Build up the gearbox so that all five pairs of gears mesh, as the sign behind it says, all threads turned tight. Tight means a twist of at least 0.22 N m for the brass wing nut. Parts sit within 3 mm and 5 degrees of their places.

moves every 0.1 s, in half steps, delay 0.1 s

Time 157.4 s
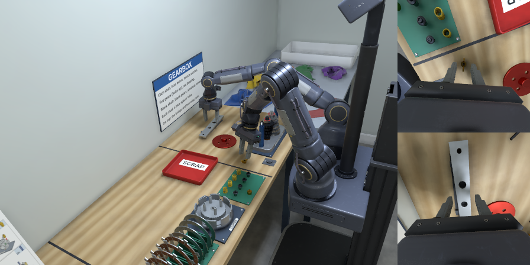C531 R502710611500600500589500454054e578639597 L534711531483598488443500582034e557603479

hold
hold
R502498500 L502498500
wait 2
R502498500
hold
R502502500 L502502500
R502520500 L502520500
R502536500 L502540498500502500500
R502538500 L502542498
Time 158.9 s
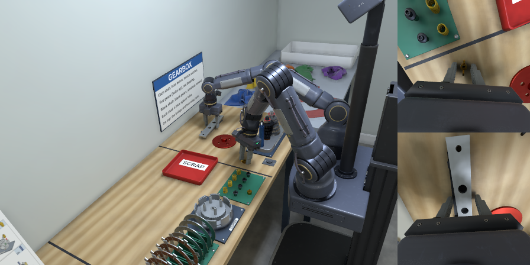C531 R502717611500600500589500454054e577641598 L535719531483598488443500582034e554605484

hold
R502498498500502500460
R502498498500502500460
R502498498500500500460
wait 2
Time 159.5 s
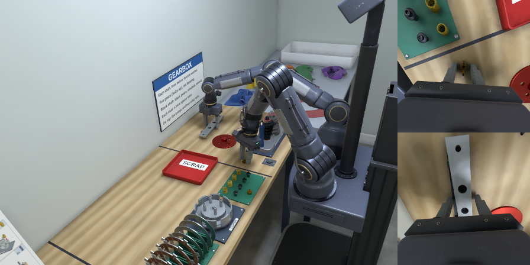C531 R502717611500600500589500454054e577641598 L535719531483598488443500582034e554605484

hold
hold
hold
R502498500500500500460
R502498500500500500490
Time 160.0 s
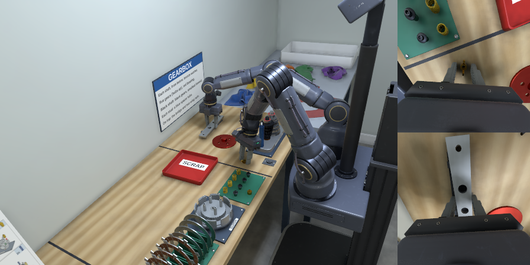C531 R502717611500600500589500454038e577641598 L535719531483598488443500582034e554605484

R504486498500500500490
R510464495500500500490
R531444482
R561438464500502500500
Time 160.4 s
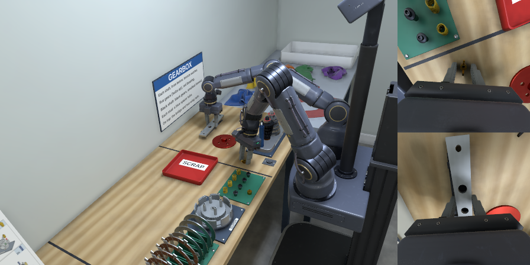C531 R502714611500600500589500454037e578640598 L535719531483598488443500582034e554605484

R582440452
R590446449500502500500
R592450449
R592450449498502500500
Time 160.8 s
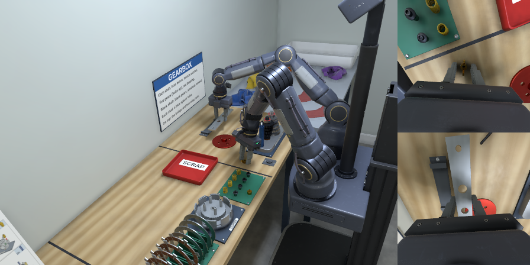C531 R517703603500600500588500453037e592623597 L535718531483598488443500582034e554605484

R590450449
R590450447500502498500
R592450445500504498500
R590450447
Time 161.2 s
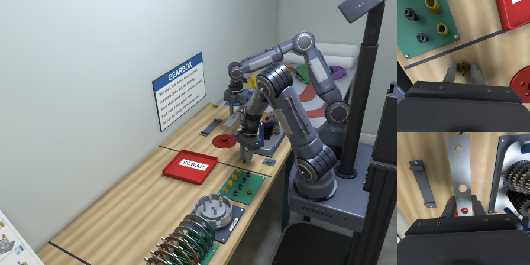C531 R535693592499600500588501452037e610610594 L535719531483598488443500582034e554605484

R590450449
R592450447500502500500
R590454447
R588458449500502498500
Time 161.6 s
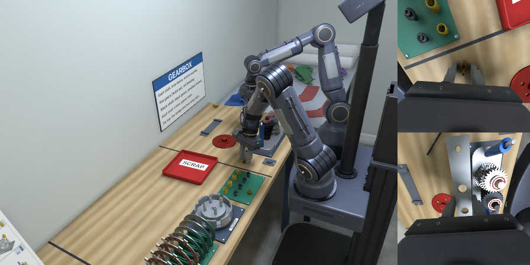C531 R553684582499600500587501450037e628603590 L535719531483598488443500582034e554605484

R571476459
R548498472
R527510484
R513508493
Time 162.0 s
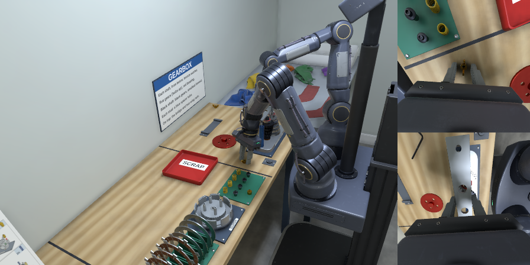C531 R568679574500600501586500449037e642601588 L535718531483598488443500582034e554605484

hold
R500498498
hold
hold
hold
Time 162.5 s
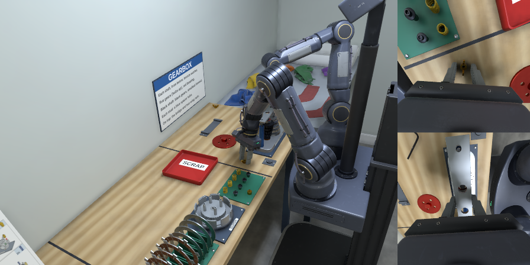C531 R569680573500600500586500449037e643601587 L535719531483598488443500582034e554605484

hold
R500502500
R500506500
R502510500
R502510498
R502510498
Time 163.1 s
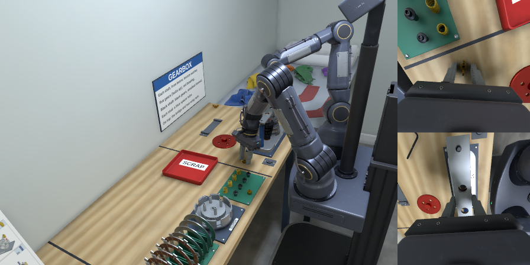C531 R569682573500600500586500449037e642601588 L535719531483598488443500582034e554605484

R502510498
R502510498
R502510498
R502510498
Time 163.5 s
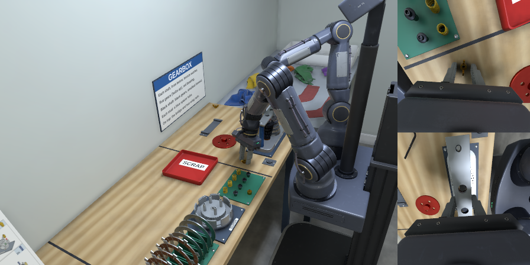C531 R569685573500600500586500449037e642601588 L535719531483598488443500582034e554605484

R502510500
R502508500
hold
hold
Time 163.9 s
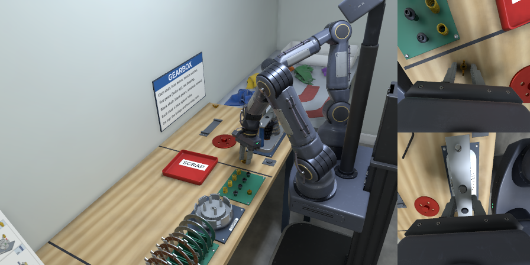C531 R569687573500600500586500449037e641601588 L535719531483598488443500582034e554605484

R500498498
hold
R500500498500500502510 L502500498500500500466
R502498498500500502509
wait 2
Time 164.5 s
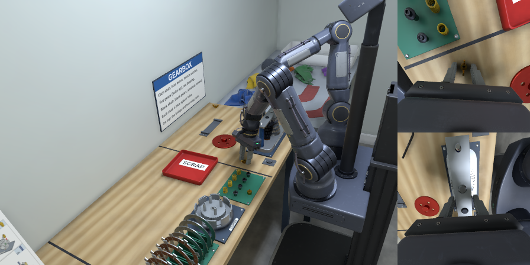C531 R569687573500600500586500449047e641601588 L535719531483598488443500582027e554605484

hold
hold
R500492500 L500492500
R500468502 L500470500
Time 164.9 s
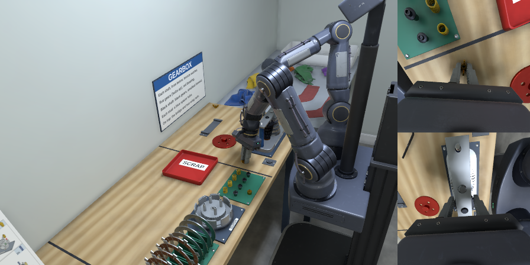C531 R569687573500600500586500449046e641601588 L535719531483598488443500582014e554605484

R493448514500498498500 L502444498
R477452544504488496500 L504418500
R458474573508476495500 L504404502
R447500588512468495500 L507396509
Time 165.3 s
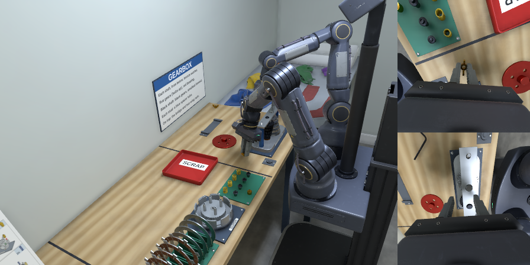C531 R566679579501600502589500454046e641601588 L535706531483598489443500582014e558603478

R445516590514464495500 L517396515500502500500
R447524588514462497500 L530402524500506500500
R449524584514462497500 L543412537500508500500
R454524579514464499500 L556434550498506500500
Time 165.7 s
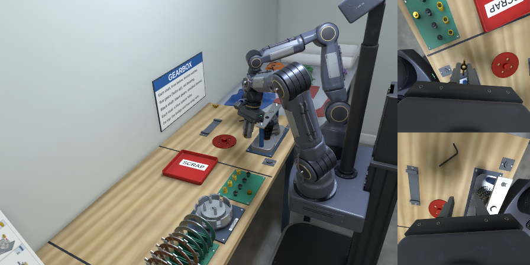C531 R554682597503599511597500477046e630603592 L539686535483598489446500584014e564601470

R454524577516464499500 L566450559498506500500
R454522575516464501500 L568470561500506500500
R455520571516462501500 L562484555
R457518569516462503500 L545504540500502500500
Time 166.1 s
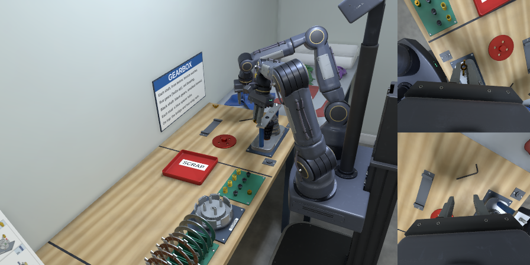C531 R545687613500598522600500503046e621607595 L551677547482598489449500586014e565600476

R457520569514464503500 L526516522500502500500
R457520569514464505500 L511514509
R457520569516464505500
R457518569516462505500
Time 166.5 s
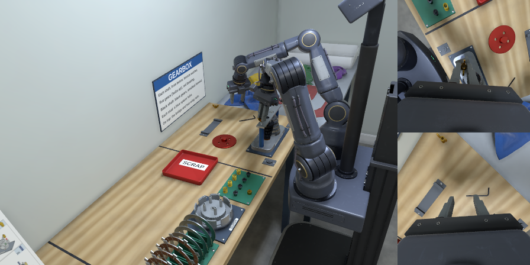C531 R534692629490595531595500532046e615612601 L556679552482598489450500587014e564601482

R457520569514464507500
R457520571513464509500
R457520571513464509500
R454520573513462509500
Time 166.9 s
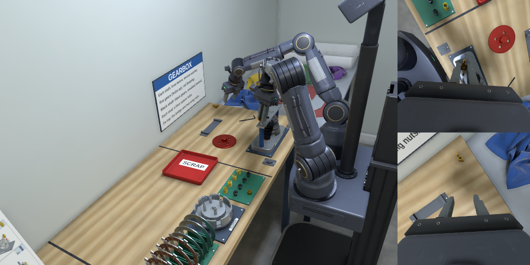C531 R526695642478591535585500552046e612615605 L556679552482598490450500587014e564601482

R452522575511462509500
R450524578511464511500
R450526582509464511500
R450530580509466511500
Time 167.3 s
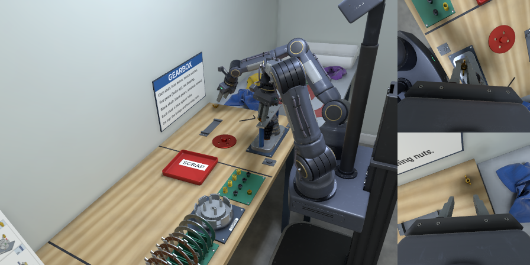C531 R516701658464587534569500572046e609624613 L556679552482598490450500587014e564601482

R456534573507472511500
R470538548505482508500
R484532523502492504500
R494518506
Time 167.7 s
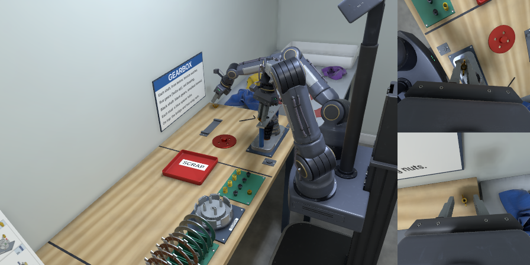C531 R509708671454583531555500583046e606637623 L556679552482598489450500587014e564601482

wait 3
R500498498
hold
L500500496
hold
hold
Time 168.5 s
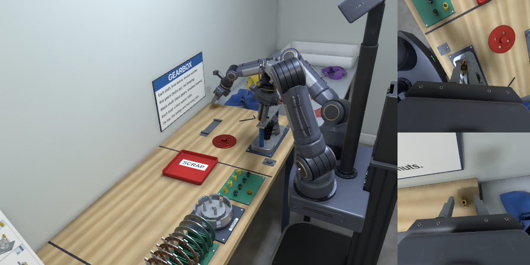C531 R508710672454583531555500583046e605639624 L556679552482598489450500587014e564601482

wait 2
L502502498
L502504498
L502508498
L502510498
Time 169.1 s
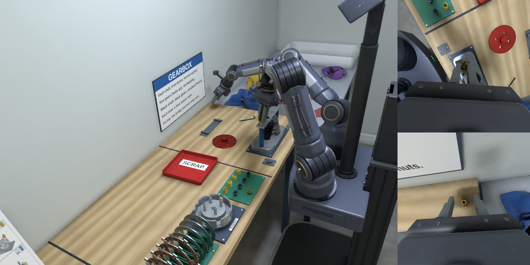C531 R508710672454583531555500583046e605639624 L556680551482598489450500587014e564601482

L500512496
L500510498
L500506498
hold
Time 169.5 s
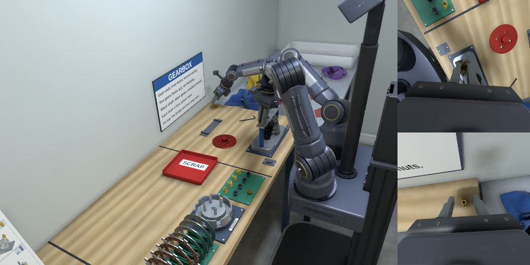C531 R508710672454583531555500583046e605639624 L556682551482598490450500587014e564601483

hold
hold
L500498496500500500532
hold
L500500498
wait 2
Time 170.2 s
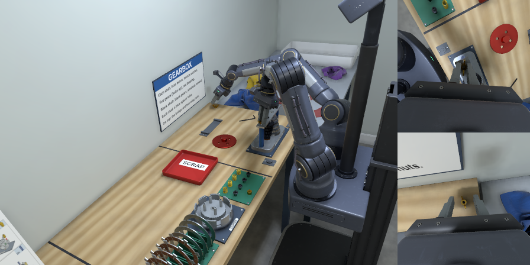C531 R508710672454583531555500583046e605639624 L556682551482598489450500587016e564601483

hold
hold
hold
R500510496502498500500 L490498497504498494500
R500530496 L468500498511498483500
